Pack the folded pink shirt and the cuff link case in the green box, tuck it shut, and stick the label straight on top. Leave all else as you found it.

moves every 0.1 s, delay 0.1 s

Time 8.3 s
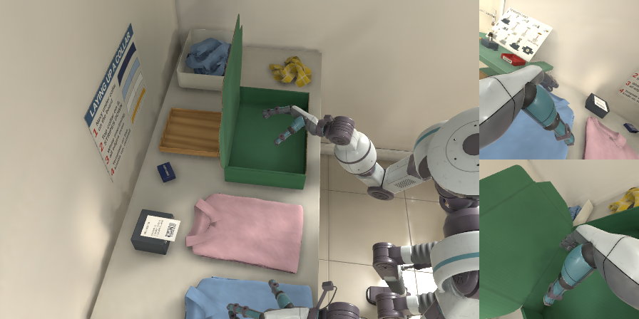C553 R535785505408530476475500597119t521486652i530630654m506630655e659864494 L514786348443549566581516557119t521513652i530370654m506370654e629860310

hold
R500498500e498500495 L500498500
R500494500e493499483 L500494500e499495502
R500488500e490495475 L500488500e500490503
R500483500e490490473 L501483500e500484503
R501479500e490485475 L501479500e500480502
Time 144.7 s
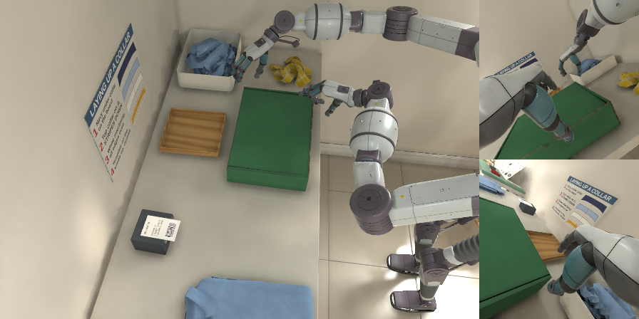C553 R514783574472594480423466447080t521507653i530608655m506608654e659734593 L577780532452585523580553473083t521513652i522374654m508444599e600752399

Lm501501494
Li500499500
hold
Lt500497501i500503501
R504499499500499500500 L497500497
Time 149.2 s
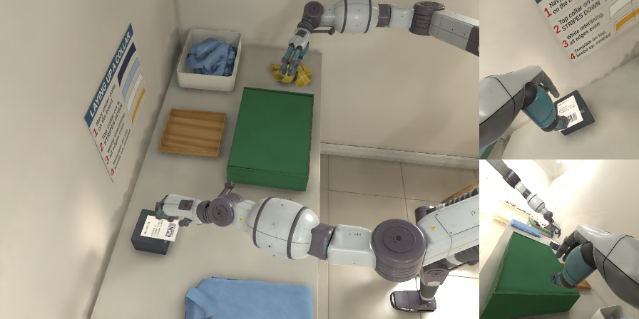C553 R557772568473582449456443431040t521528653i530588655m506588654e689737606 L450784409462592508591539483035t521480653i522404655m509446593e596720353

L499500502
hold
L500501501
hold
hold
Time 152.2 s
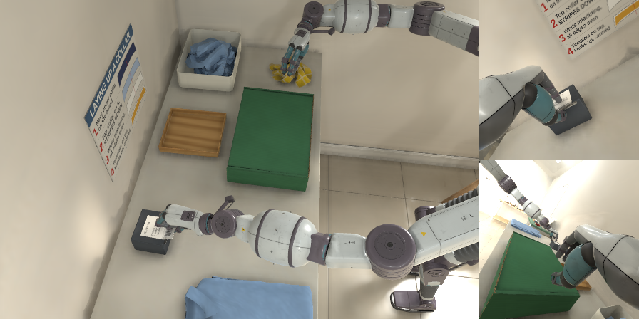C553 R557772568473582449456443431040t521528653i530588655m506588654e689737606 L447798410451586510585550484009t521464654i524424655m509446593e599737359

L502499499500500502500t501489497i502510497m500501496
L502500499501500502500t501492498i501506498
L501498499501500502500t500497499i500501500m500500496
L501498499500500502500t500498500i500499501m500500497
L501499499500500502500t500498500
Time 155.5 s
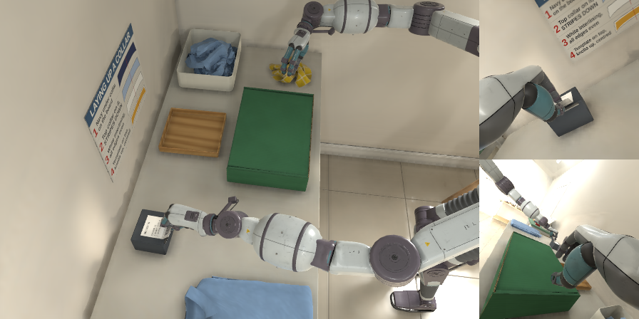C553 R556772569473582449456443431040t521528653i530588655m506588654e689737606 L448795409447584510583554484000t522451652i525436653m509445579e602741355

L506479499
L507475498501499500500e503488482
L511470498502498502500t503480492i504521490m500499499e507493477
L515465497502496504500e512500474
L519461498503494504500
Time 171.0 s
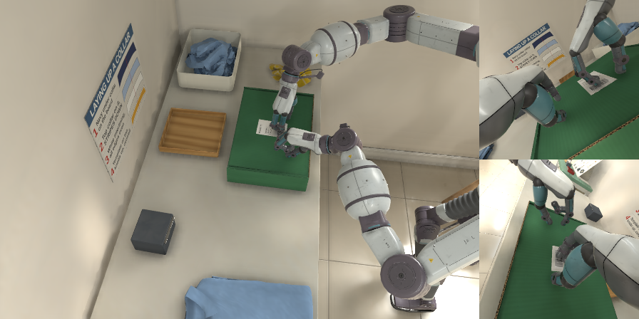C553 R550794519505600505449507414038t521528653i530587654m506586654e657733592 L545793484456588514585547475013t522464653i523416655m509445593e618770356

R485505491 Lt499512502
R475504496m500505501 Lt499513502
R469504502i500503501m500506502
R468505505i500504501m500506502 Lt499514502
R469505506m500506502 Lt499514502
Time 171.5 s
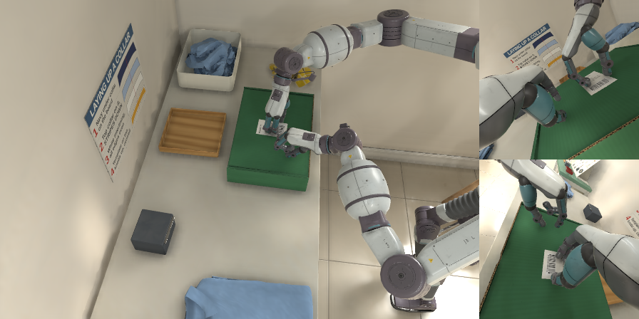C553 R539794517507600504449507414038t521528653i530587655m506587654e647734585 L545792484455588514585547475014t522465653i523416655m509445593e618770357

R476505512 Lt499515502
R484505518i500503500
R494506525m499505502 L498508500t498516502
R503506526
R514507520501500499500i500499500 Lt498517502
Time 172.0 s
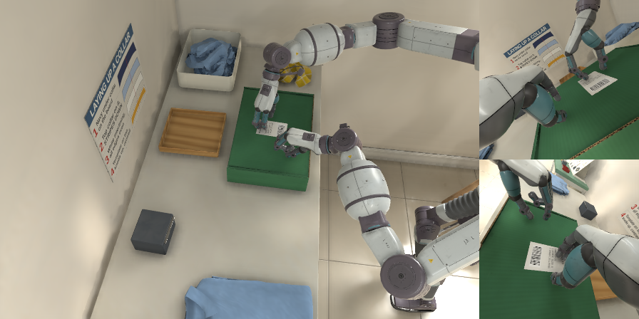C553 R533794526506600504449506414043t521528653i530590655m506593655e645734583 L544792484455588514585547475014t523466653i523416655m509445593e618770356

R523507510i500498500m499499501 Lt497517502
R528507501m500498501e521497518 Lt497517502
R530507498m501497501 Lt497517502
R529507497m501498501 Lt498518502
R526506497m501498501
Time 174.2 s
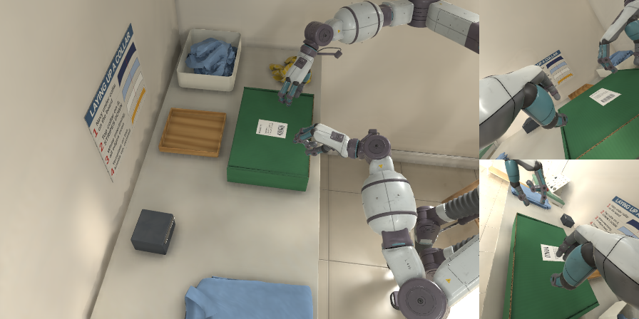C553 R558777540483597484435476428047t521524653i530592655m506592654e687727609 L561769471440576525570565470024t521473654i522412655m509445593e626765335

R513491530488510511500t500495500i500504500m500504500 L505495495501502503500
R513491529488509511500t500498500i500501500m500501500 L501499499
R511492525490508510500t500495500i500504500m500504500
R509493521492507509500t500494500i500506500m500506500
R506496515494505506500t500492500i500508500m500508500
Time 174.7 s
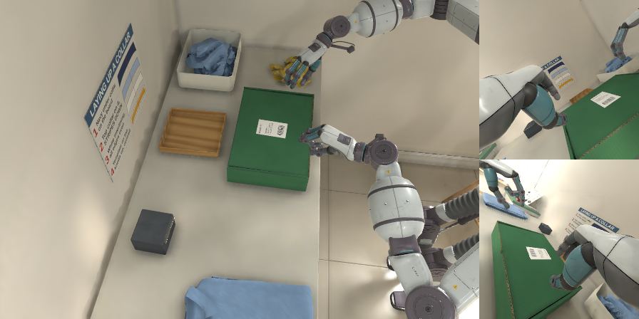C553 R563771554461588471432452445058t521519653i530597655m506598654e708722614 L562768470439574527568567470023t521472653i522412655m509445593e627764332

R504499510496504503500
R501500504
hold
hold
hold
hold
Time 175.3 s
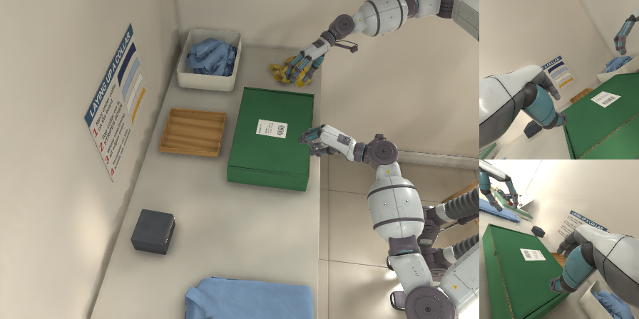C553 R564770556458585469431448450069t521513653i530603655m506603654e711722614 L562768470439574527568567470023t521472653i522412655m509445593e627764332

hold
R501501500
L501500499
hold
hold
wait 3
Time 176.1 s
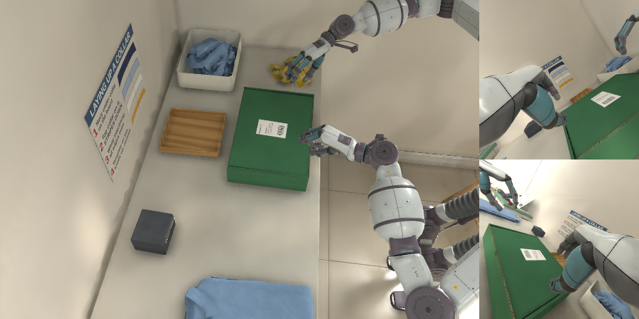C553 R564770556458585469431448450069t521513653i530603655m506603654e711722614 L563768469439574527568567470023t521472653i522412655m509445593e627764332

hold
hold
hold
hold
hold
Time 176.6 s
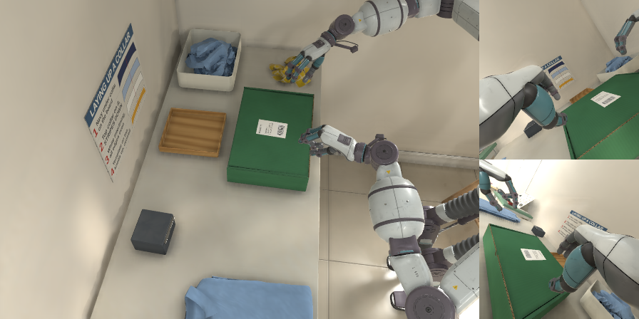C553 R564770556458585469431448450069t521513653i530603655m506603654e711722614 L563768469439574527568567470023t521472653i522412655m509445593e627764332

done
